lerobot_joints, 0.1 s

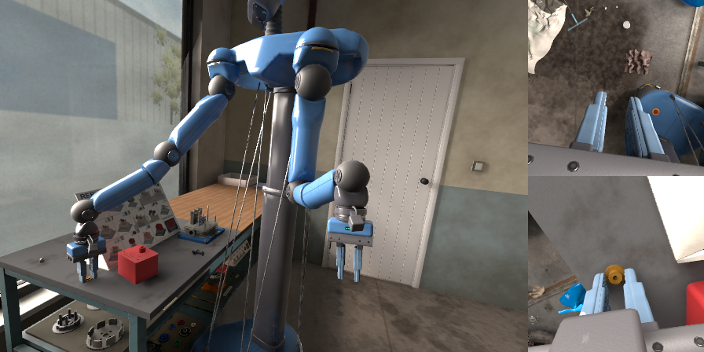R joints 6 34 28 0 -62 79, 577 -272 17, 0 -1 -100, -100 -8 0, 21. L joints 51 -8 125 -1 -107 144, 286 471 226, 10 14 -98, 26 -96 -11, 24. Torso joints 834. Base. Camera 833 623 527, -78 -60 -17, -62 78 8
{"right_j1.pos": 6.3, "right_j2.pos": 34.3, "right_j3.pos": 28.3, "right_j4.pos": -0.4, "right_j5.pos": -62.5, "right_j6.pos": 79.4, "right_grip.pos": 22, "left_j1.pos": 50.7, "left_j2.pos": -7.6, "left_j3.pos": 124.7, "left_j4.pos": -0.6, "left_j5.pos": -106.8, "left_j6.pos": 144.0, "left_grip.pos": 26, "t1.pos": 834.4, "forward.pos": 0.0, "left.pos": 0.0, "turn_left.pos": 0.0}

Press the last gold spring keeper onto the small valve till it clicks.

{"right_j1.pos": 6.4, "right_j2.pos": 34.3, "right_j3.pos": 28.2, "right_j4.pos": -0.4, "right_j5.pos": -62.4, "right_j6.pos": 79.3, "right_grip.pos": 0, "left_j1.pos": 50.7, "left_j2.pos": -7.6, "left_j3.pos": 124.7, "left_j4.pos": -0.6, "left_j5.pos": -106.8, "left_j6.pos": 144.0, "left_grip.pos": 26, "t1.pos": 834.5, "forward.pos": 0.1, "left.pos": 0.0, "turn_left.pos": 0.0}
